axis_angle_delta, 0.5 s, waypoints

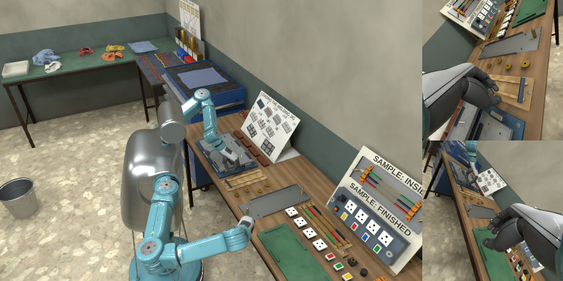R 391 -437 192, 15 21 -97, 55 79 26, 22, tips 15 29 124, 22 65 125, 4 65 125. L 435 87 82, 0 1 -100, -91 41 1, 10, tips 16 -34 124, 21 -60 125, 4 -59 125. Base. Camera 173 -1203 1198, 10 81 -57, 99 -15 -4

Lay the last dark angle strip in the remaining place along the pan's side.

right position: 0.0 0.0 0.0; rotation: 0.83 0.26 0.49 0.1; gripper: 2.2; thumb: 0.0 0.0 0.0; index: 0.0 0.0 0.0; middle: 0.0 0.0 0.0
left position: -1.6 -4.3 -3.2; rotation: -0.01 0.00 1.00 42.3; gripper: 1.0; thumb: 0.0 0.0 0.0; index: 0.0 0.0 0.0; middle: 0.0 0.0 0.0
base: 0.0 0.0 0.0
